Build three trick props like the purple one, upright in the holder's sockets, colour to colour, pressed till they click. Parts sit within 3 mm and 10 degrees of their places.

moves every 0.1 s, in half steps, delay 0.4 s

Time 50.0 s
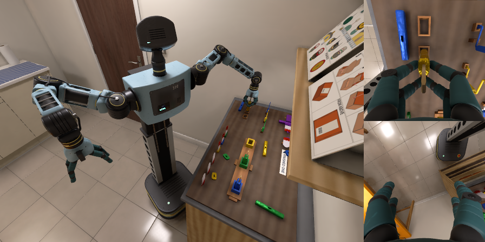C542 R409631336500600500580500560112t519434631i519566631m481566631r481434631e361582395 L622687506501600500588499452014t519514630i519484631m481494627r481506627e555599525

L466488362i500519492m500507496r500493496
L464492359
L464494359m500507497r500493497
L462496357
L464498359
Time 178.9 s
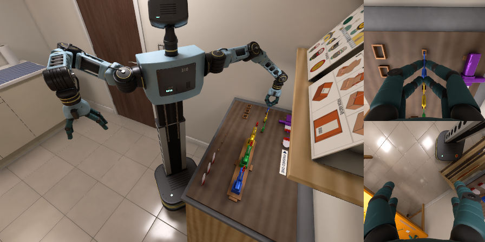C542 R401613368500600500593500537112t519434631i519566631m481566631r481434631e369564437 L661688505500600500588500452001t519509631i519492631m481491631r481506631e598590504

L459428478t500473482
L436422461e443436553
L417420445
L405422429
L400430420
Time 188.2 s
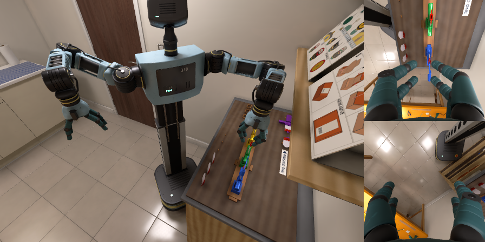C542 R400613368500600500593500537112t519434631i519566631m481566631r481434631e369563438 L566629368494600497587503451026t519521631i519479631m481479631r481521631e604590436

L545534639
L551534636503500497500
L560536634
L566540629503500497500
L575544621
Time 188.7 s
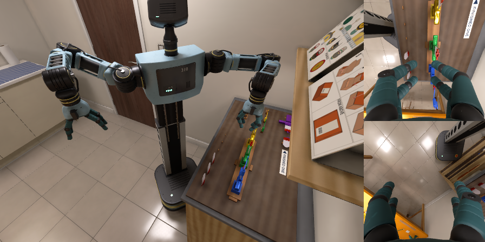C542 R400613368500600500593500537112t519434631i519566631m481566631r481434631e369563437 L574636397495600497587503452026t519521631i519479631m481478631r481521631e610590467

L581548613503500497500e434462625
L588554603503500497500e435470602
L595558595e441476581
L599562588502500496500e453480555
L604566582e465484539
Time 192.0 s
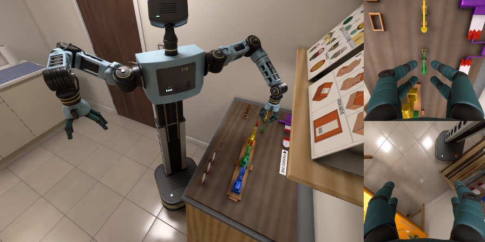C542 R400613368500600500593500537112t519434631i519566631m481566631r481434631e369563437 L634684455500600500588500452021t519518631i519481631m481481631r481518631e598583504

Lt500495500i500505500m500504500r500495500
Lt500495500i500505500m500504500r500495500
Lt500495500i500505500m500504500r500495500
Lt500495500i500505500m500504500r500495500
Lt500499500i500500501m500504500r500495500
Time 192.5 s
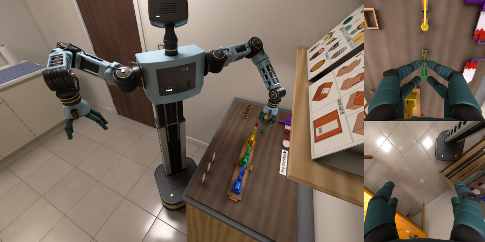C542 R401613368500600500593500537112t519434631i519566631m481566631r481434631e369563437 L633689455500600501588500453007t519511631i519488631m481486631r481512631e599584501

L500498500i500499500m500504500
L500488500i500500499m500504500
L500476500t500487494i500519491m500515493r500484492
L499460498t500477486i500534478m500530480r500470478
L496452501t500470479i500542466m500538467r500461465
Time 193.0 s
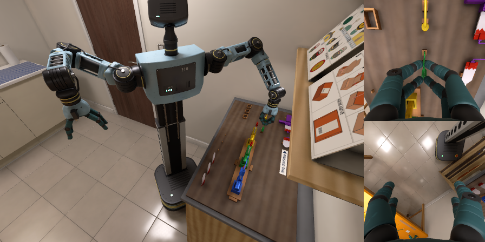C542 R401613368500600500593500537112t519434631i519566631m481566631r481434631e369563437 L633689455500600501588500453001t519507632i519490632m481491631r481506631e599584502

L487448503
L475446508t500473481m500537469r500463467
L457432509e459478547
L439416506
L425400497498500501500
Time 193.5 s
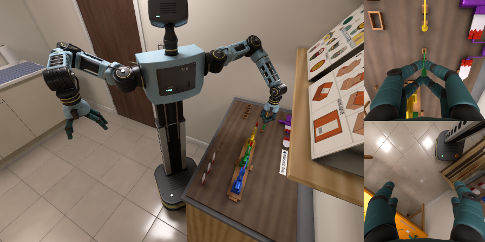C542 R401613368500600500593500537112t519434631i519566631m481566631r481434631e369563437 L633681455500600500588500453000t519504630i519492631m481494630r481503630e597581505

L417394485
L417392466
L421394450e478492517
L429400432
L437404420
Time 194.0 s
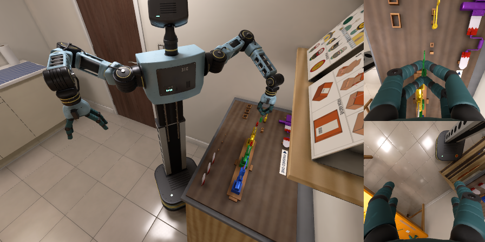C542 R400613368500600500593500537112t519434631i519566631m481566631r481434631e369563437 L621664455501600500588499453000t519504630i519492631m481494630r481503630e587575515

L442410410498502504500
L445414402
L447418395
L452420391
L453422387
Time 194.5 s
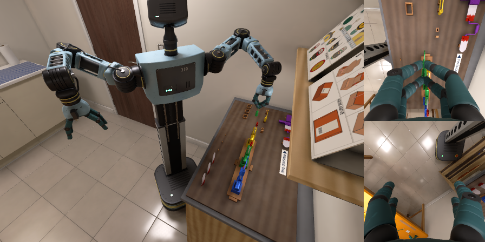C542 R400613368500600500593500537112t519434631i519566631m481566631r481434631e369563437 L606643442501600500588499453000t519504630i519492631m481494630r481503630e587575515

L455424385497500503500
L455426382
L453428384
Re500498500 L452428382e537532337
L451430384
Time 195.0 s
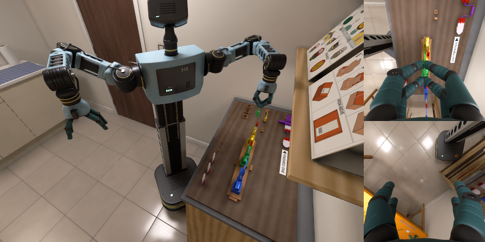C542 R400613368500600500593500537112t519434631i519566631m481566631r481434631e369563437 L597626420500600499588500452000t519504630i519492631m481494630r481503630e603581495

Re500498500 L450442392498500501500e506498356
L454458405e493484383
L458490425497500500500e492482422
L467520444e493494450
L475562463e497510479
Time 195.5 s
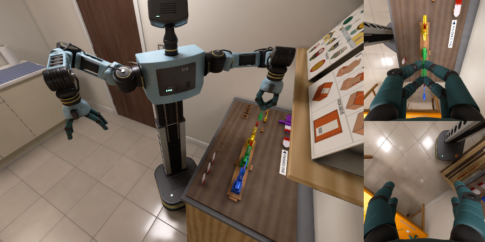C542 R401613368500600500593500537112t519434631i519566631m481566631r481434631e369563437 L587611396499600499588500452000t519504630i519492631m481494630r481503630e610587463

L482594476
L488612486
L492612494498500501500
L496590498
L498564501
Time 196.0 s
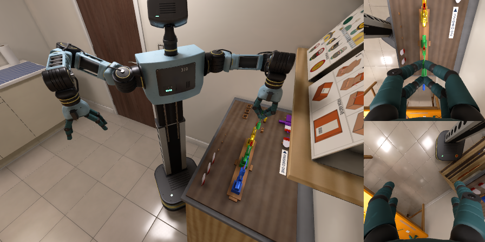C542 R400613368500600500593500537112t519434631i519566631m481566631r481434631e369563438 L581617383499600498588500452000t519504630i519492631m481494630r481503630e609587451

L500536503
hold
hold
hold
hold
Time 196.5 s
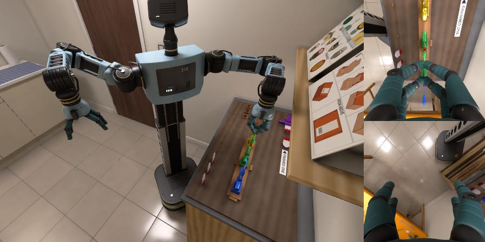C542 R400613368500600500593500537112t519434631i519566631m481566631r481434631e369563438 L580635382499600498588500452000t519504630i519492631m481494630r481503630e609592453

hold
hold
L500498506
hold
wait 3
L501500502498500501500
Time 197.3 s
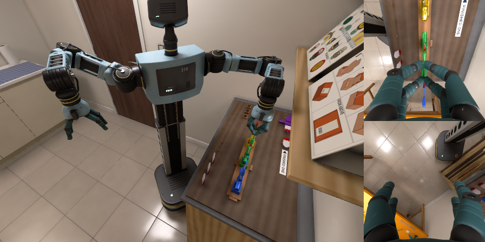C542 R400613368500600500593500537112t519434631i519566631m481566631r481434631e369563438 L580636383499600498588500452000t519504630i519492631m481494630r481503630e609592454

L500502500498500504500
L503506500
L503510500500500506500
L504510502
L501510502
L501510502t500473482i500541465
L500512503
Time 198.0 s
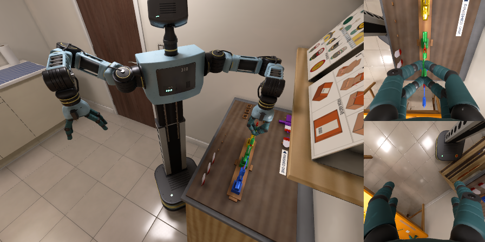C542 R400613368500600500593500537112t519434631i519566631m481566631r481434631e369563438 L580636382497600497588501452000t519504630i519492631m481494630r481503630e609593455

L500512503
L500512503
L500510503
L500510503
L500510503
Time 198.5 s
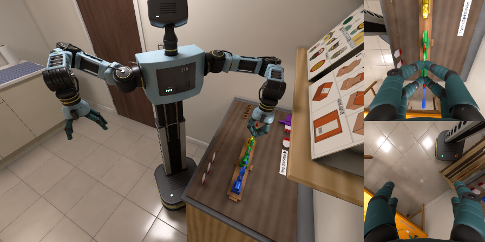C542 R400613368500600500593500537112t519434631i519566631m481566631r481434631e369563438 L580639382495600497588503452000t519504630i519492631m481494630r481503630e609593455

L500510503
L500510503
L500510503
L500508503
L500510503
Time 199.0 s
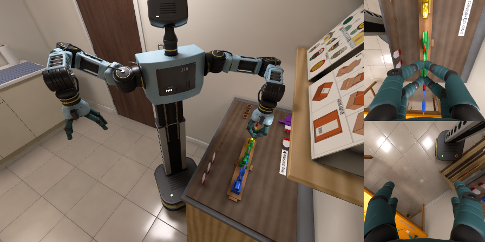C542 R400613368500600500593500537112t519434631i519566631m481566631r481434631e369563438 L580641382495600497588503452000t519504630i519492631m481494630r481503630e609594455

L501512502
L501514502
L501516502
hold
L503500500
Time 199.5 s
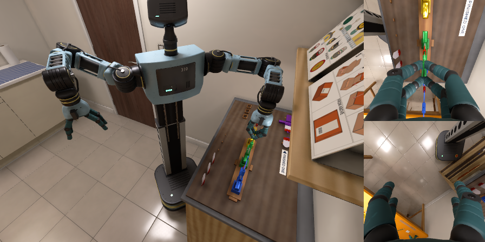C542 R400613368500600500593500537112t519434631i519566631m481566631r481434631e369563437 L580642382496600497588502452000t519504630i519493631m481494630r481503630e609594455

L504500502t500472481i500540467
hold
hold
hold
L498502504
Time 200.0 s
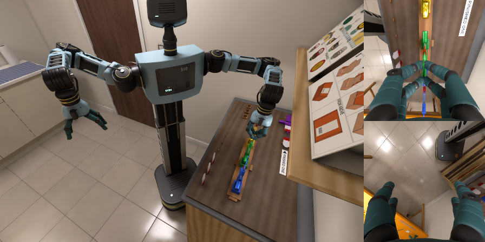C542 R400613368500600500593500537112t519434631i519566631m481566631r481434631e369563437 L580642382496600498588502452000t519504630i519493630m481494630r481503630e609594455

Lt500480488i500531480m500528481r500471479
L500500503t500494497i500510495m500509495r500491495
L500496503t500501500i500499500m500499500r500501500
L500486503t500503500i500497500m500497500r500503500
L500472503t500506500i500495500m500495500r500506500
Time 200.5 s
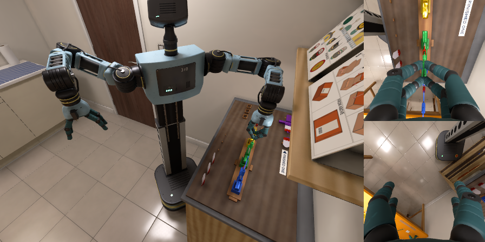C542 R400613368500600500593500537112t519434631i519566631m481566631r481434631e369563437 L580642382496600497588502452000t519504630i519492630m481494630r481503630e609594455

L500454506t500516500i500485499m500488500r500515500
L502446511i500487499
L512456529t500510500i500492500r500511500
L527476551t500503500m500495500r500506500
L542500581
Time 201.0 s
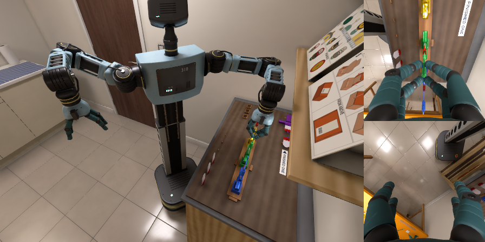C542 R401613368500600500593500537112t519434631i519566631m481566631r481434631e369563438 L580639382496600497588502452010t519512631i519486631m481488630r481510631e609593455

L554520604
L560536620i500501500
L564546625502502499500
L563552623
L563556620503500497500
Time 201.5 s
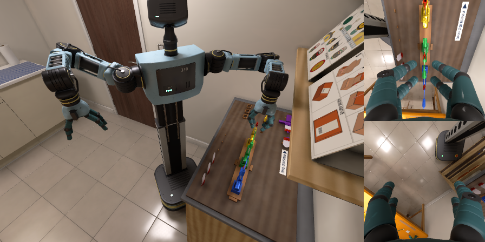C542 R400613368500600500593500537112t519434631i519566631m481566631r481434631e369563438 L586634393496600496588502452028t519522631i519478631m481479631r481521631e610590468

L562558619
L562562616503500497500e444464597
L565566613503500497500e447470579
L565570610
L568572608503500497500
